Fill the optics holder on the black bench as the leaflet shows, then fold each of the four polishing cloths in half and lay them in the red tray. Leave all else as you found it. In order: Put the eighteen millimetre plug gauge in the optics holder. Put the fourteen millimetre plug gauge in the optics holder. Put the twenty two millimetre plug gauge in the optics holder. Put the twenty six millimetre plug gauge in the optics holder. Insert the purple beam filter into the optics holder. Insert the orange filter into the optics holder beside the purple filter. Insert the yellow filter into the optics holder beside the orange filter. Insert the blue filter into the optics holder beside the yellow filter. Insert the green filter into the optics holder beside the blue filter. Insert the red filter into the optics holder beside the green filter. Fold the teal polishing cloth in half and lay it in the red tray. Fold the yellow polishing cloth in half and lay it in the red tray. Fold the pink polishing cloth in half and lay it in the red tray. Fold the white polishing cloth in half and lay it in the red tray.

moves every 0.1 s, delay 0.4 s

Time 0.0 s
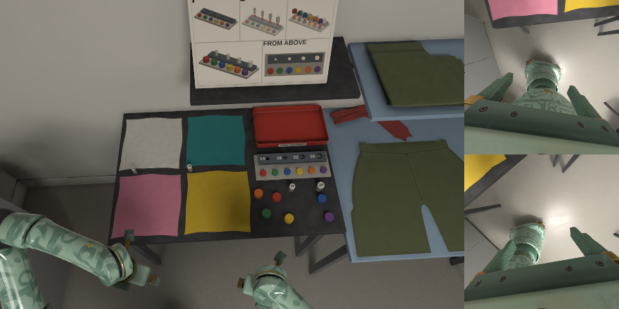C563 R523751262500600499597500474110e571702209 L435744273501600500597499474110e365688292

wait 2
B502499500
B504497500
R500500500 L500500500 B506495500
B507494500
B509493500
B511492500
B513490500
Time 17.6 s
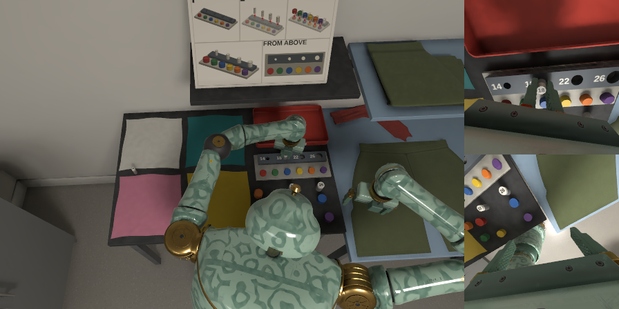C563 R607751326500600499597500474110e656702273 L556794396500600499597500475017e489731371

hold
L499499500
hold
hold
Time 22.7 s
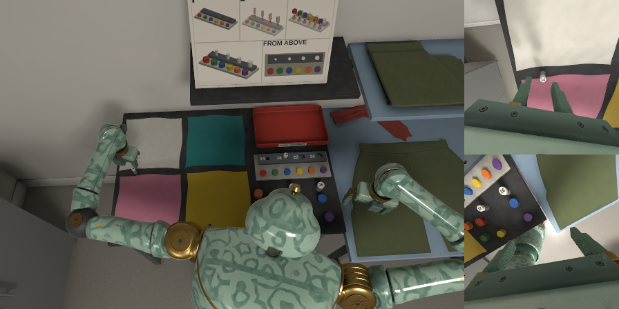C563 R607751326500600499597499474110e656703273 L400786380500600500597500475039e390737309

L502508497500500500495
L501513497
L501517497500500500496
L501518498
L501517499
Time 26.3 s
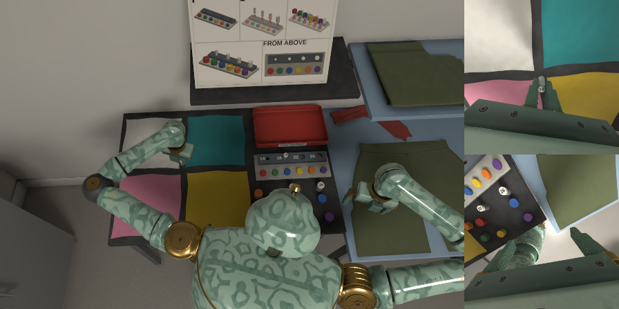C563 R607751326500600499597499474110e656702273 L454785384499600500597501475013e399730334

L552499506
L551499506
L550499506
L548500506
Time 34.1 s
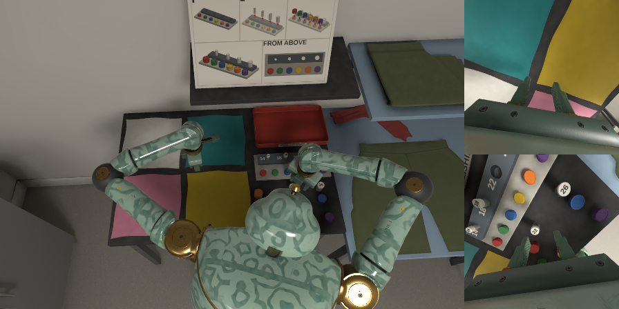C563 R563782359500600500577500436048e624704325 L465781380500600501516501401043e404731342

hold
L501499499500500500500
hold
hold
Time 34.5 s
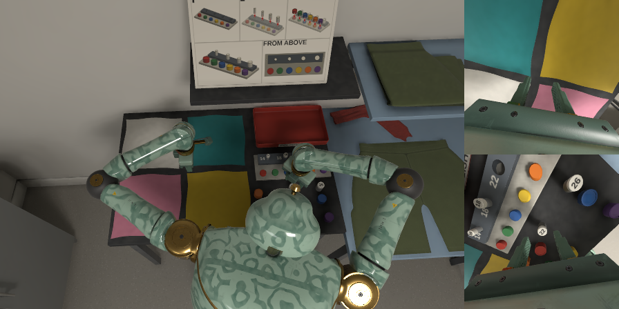C563 R560785361500600500574500433048e620705328 L460781380500600500506500400043e401731337

R500499499
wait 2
R500503499500500500497
R500508499500500500494
R500514499
R501518499501500500496
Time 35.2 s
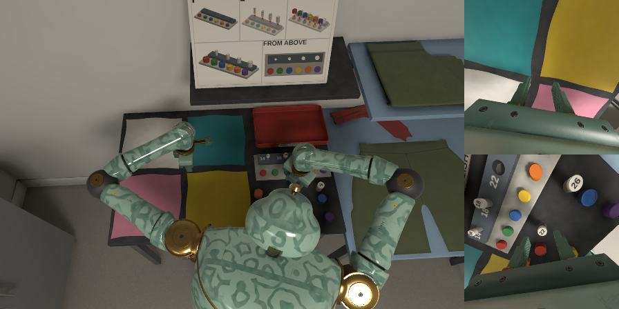C563 R560785361500600500574500433048e620705328 L460781380500600500506500400043e401731338

R501520499
R500519499
R500514499
R500509500
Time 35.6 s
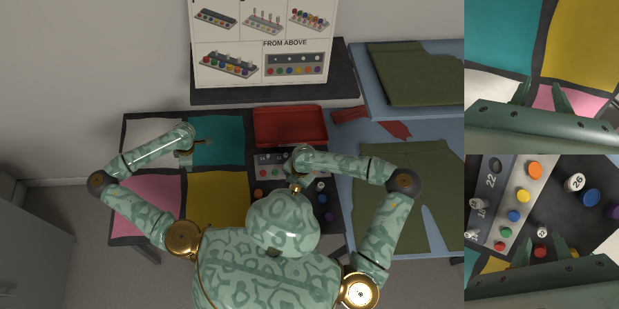C563 R560788361500600500574500433042e620707329 L460781380500600500506500400043e401731338

R500504500
R500501500500499500497
hold
R500499499
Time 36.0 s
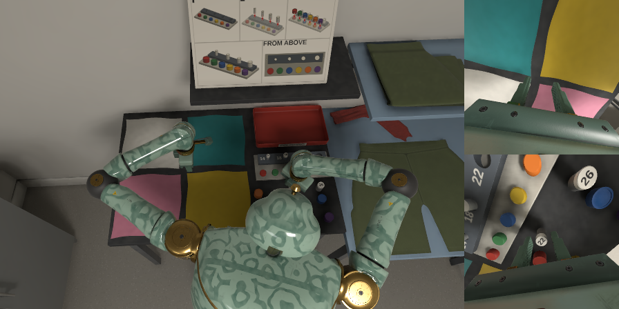C563 R560796360500600500574500433038e620712330 L460781380500600500506500400043e401731338

hold
hold
hold
R500499500500501500465
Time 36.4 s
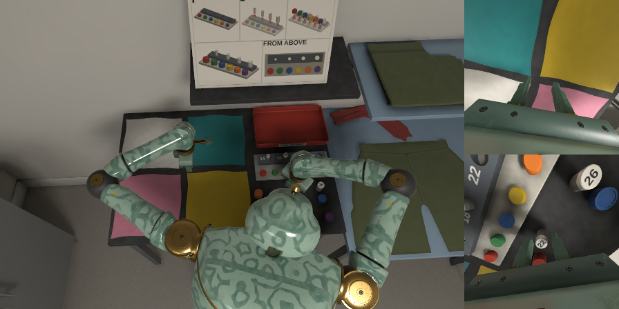C563 R560798361500600500575500434035e620713331 L460781380500600500506500400043e401731338

hold
hold
hold
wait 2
R500489500500499500500
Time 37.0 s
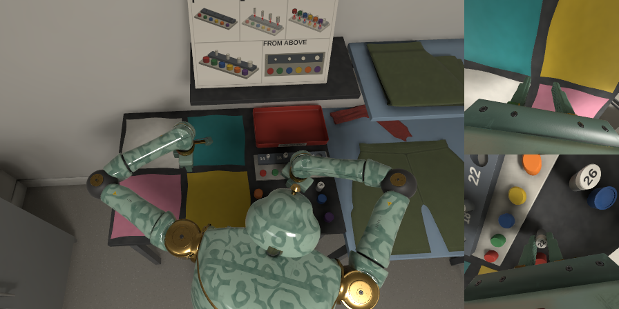C563 R560797361500600500574500433021e620713331 L460781380500600500506500400043e401731338

R501479502
R503473507
R506474514500500499500
R512481529
R517488542
R520495548
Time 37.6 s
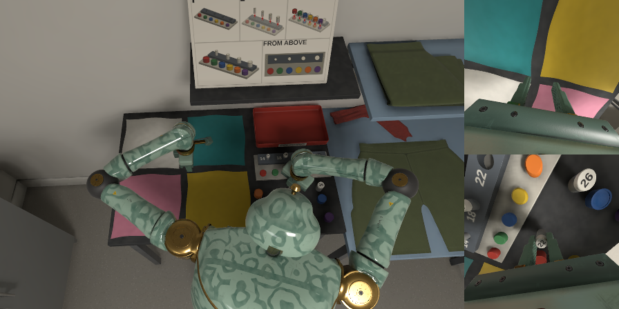C563 R560793361500600500575500434021e621710330 L460781380500600500506500400043e401731338

R519499546
R518501542
R515503537
R511503528
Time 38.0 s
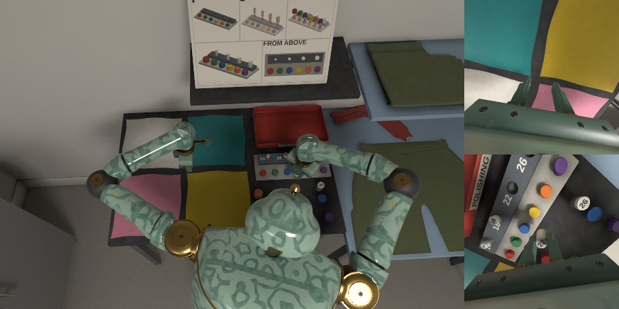C563 R565786372500600500575500434021e620709330 L460781380500600500506500400043e401731337

R507503518
R504501508
hold
hold
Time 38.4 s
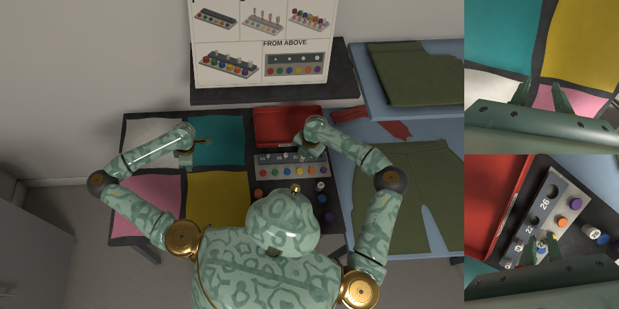C563 R572786390500600500575500434021e615715334 L460781380500600500506500400043e401731338

hold
R499503499
R498507499
R498509499
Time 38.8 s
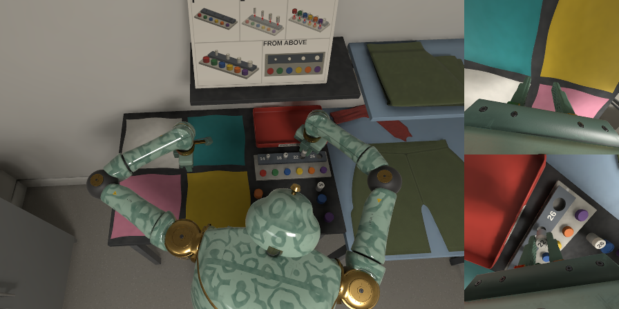C563 R574787395500600500575500434021e613717335 L460781380500600500506500400043e401731338

R499507499
R500505499
R500504500
R500504500
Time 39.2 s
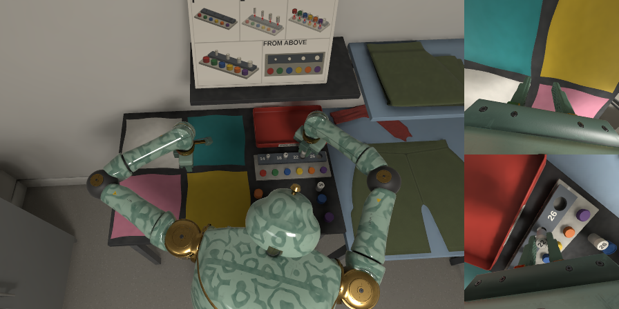C563 R574789395501600500575500434021e613718335 L460781380500600500506500400043e401731338

R500504499
R500503499
R500503499
R500503500
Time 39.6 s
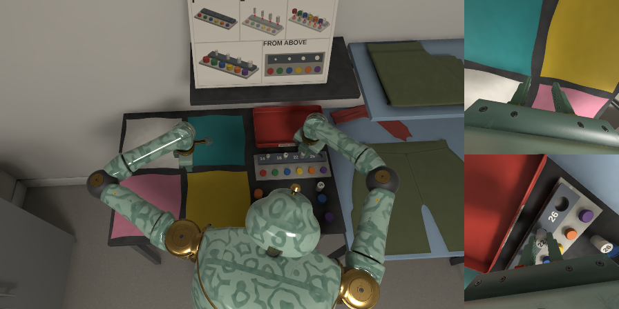C563 R574792395501600500575500434021e613720336 L460781380500600500506500400043e401731338

R500503500
R500504499
R500504499
hold
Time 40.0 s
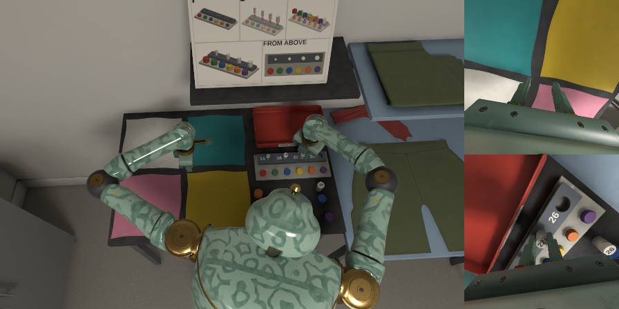C563 R574793395500600500575500434021e613721336 L460781380500600500506500400043e401731338

hold
hold
R500500500500500500515
hold
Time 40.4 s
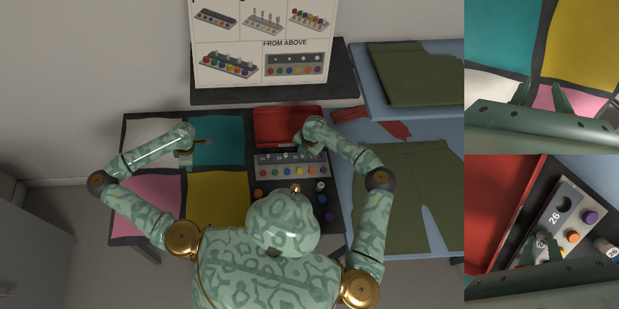C563 R574795395500600500575500434021e613722336 L460781380500600500506500400043e401731338

hold
R500499499
hold
hold
hold
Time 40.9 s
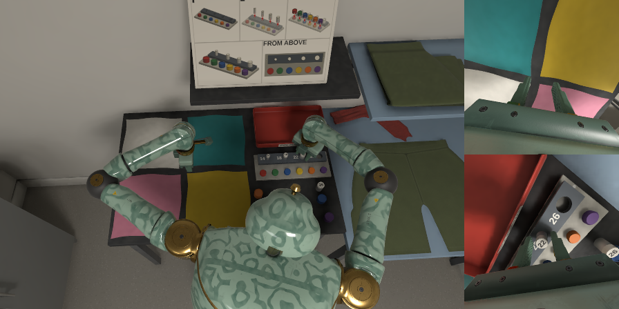C563 R574795395500600500575500434036e613722336 L460781380500600500506500400043e401731338

hold
R500491499
R500482499500500500504
R501477498
R502478495500501501504
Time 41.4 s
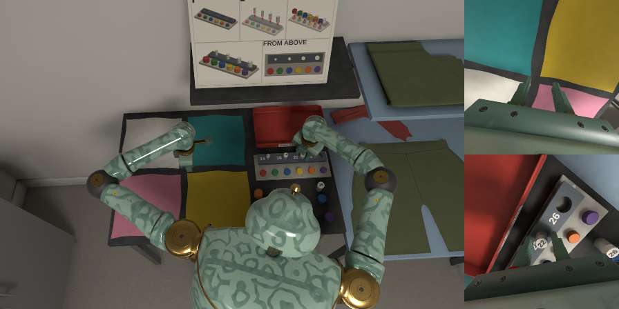C563 R574795395500600500575500434036e613722336 L460781380500600500506500400043e401731338

R507483483
R512489471
R517494461
R519497457499500500504
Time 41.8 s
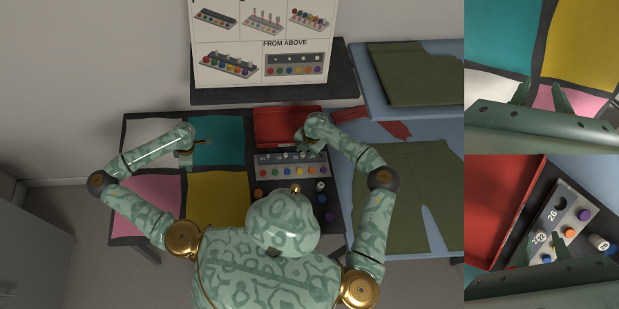C563 R574788395500600500575500434044e613719335 L460781380500600500506500400043e401731338

R518500458
R517503461
R515505465
R513506469
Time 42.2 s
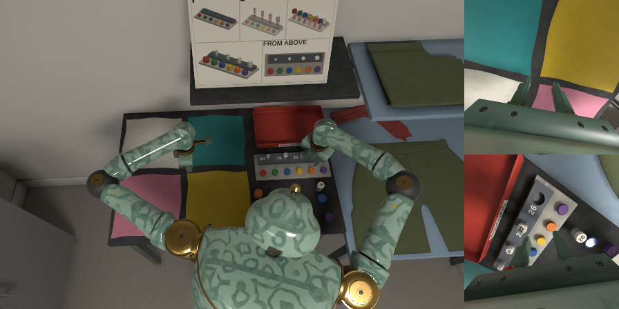C563 R579784382500600501575501433048e624713329 L460781380500600500506500400043e401731337

R510505477
R506504485
R503502493
hold
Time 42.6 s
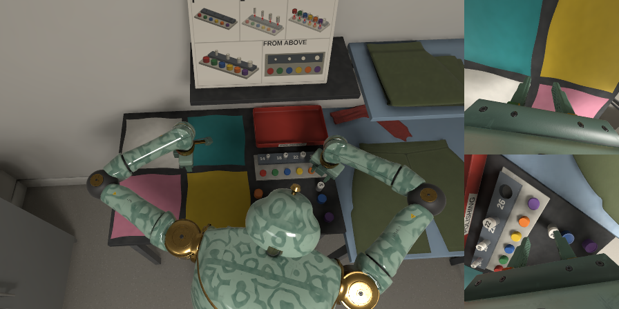C563 R585785369500600501575501433048e636711319 L460781380500600500506500400043e401731337

hold
hold
R500503499
R500508499500500500497
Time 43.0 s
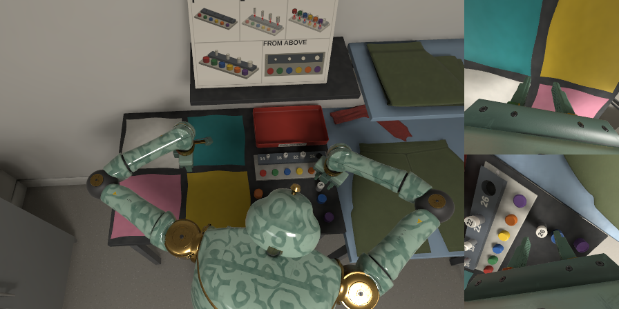C563 R589787362500600500575500433048e640711314 L460781380500600500506500400043e401731337

R500513500
R500516500500499499496
R500517500
R499516499500500500500
R500512500
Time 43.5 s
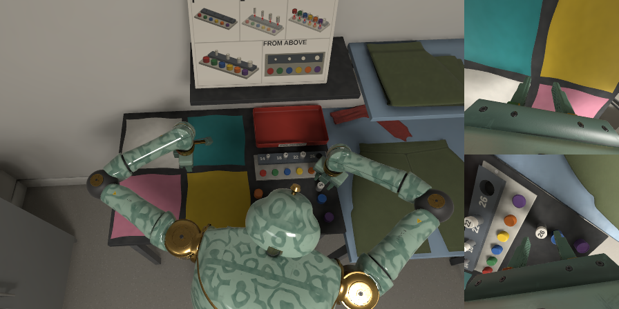C563 R589789362500600500575500433045e640712315 L460781380500600500506500400043e401731338

R500508500
R500503500
hold
hold
